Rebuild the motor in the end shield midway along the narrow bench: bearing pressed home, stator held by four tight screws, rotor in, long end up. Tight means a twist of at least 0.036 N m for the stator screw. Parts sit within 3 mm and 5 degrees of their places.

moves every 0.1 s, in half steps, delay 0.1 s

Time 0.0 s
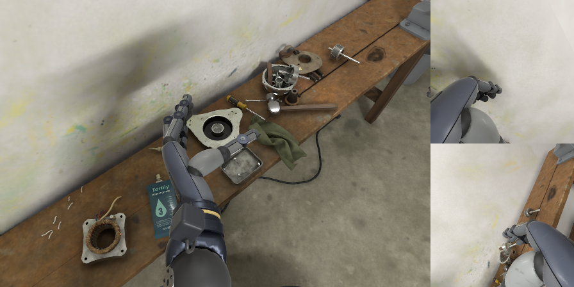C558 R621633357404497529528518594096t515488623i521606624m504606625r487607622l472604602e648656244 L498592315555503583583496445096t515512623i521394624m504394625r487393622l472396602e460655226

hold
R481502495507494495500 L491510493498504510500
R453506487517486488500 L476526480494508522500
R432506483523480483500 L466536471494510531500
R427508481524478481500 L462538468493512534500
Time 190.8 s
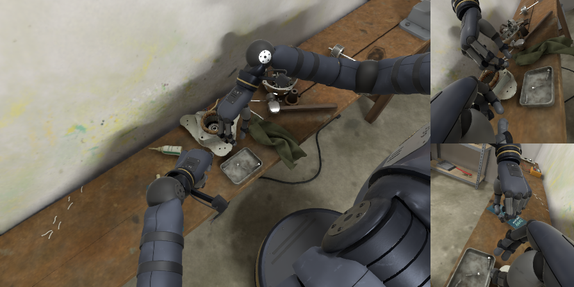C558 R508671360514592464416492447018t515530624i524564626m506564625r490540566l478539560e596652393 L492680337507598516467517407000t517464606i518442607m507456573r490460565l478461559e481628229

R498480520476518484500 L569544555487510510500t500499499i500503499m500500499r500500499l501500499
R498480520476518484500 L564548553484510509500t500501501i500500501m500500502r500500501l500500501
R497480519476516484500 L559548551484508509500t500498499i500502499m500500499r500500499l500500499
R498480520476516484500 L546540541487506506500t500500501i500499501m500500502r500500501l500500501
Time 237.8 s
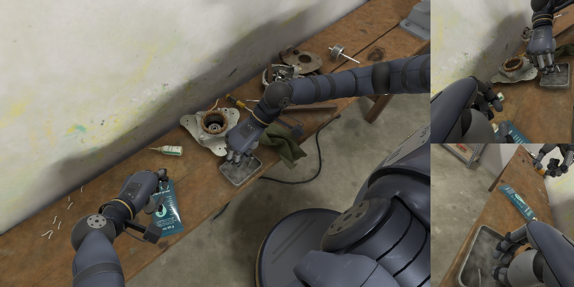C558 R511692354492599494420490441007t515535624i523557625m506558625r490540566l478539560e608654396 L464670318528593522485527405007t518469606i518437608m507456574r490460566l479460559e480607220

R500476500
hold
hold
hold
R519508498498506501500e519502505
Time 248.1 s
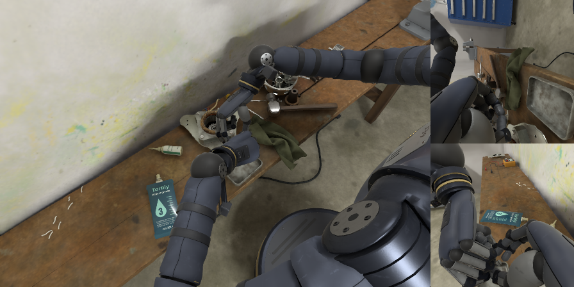C558 R508670355517575436403500474017t515531624i523563625m506563625r490540566l478539560e601648400 L509676353483575564404500474000t518460606i519446608m506456565r490458558l478458552e480635240

hold
Rt500505500i500495500m500496500
hold
Ri500495500m500496500
Rt500504500i500495500m500496500
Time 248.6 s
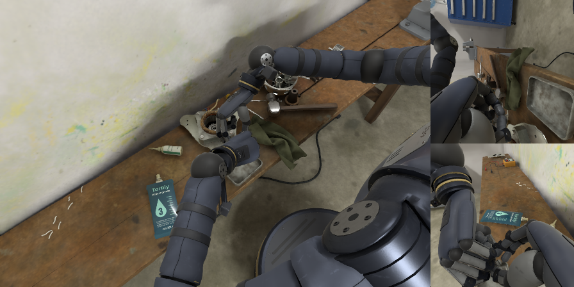C558 R508671355517575436403500474010t515535624i524559626m506560625r490540566l478539560e601648400 L509676353483575564404500474000t518460606i519446608m506456565r490458558l478458552e480635240

Rt500504500i500495500m500496500
Rt500499500i500494500m500496500
Ri500497500m500496500
Ri500500499m500496500
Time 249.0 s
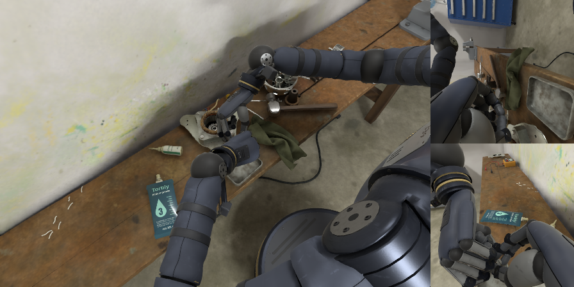C558 R508671355517575436403500474004t515536625i524554626m506555625r490540566l478539560e601648400 L509676353483575564404500474000t518460606i519447608m506456565r490458558l478458552e480635240

Rt500502500i500497499m500501500 Lt501498499i501504498r500499500
Rm500501500r500500499l501500499
hold
Rr500501498
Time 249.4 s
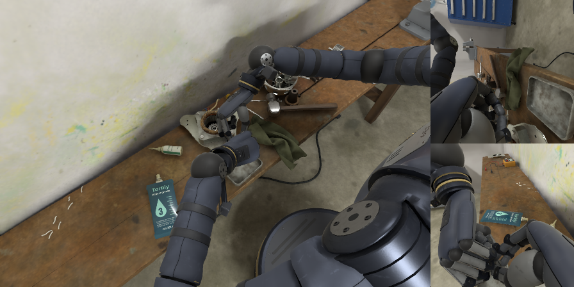C558 R508671355517575436403500474003t515535625i524553626m506554625r490540566l479539559e601648400 L509676353483575564404500474000t518461606i519447608m506456565r490458558l478458552e480635240

Rl500500499
Lt500499500i500502499
Lt500499500i499500500
Lt500502500i500498500
Lt500503500i500497500
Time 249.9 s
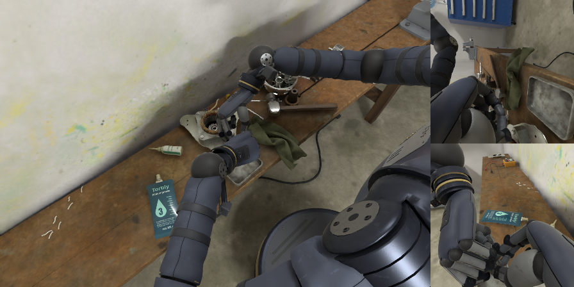C558 R508671355517575436403500474003t515536625i524552626m506555625r490541564l479539558e601648400 L509676353483575564404500474000t518461606i519446608m506456565r490458558l478458552e480635240

Lt500505500i500496500
Rt501502499 Lt500506500i499492500m500501504r500502503l500500502
Lt500505501m500500506r500502504l501502505
Lt500503500m500501507r500503504l500501504
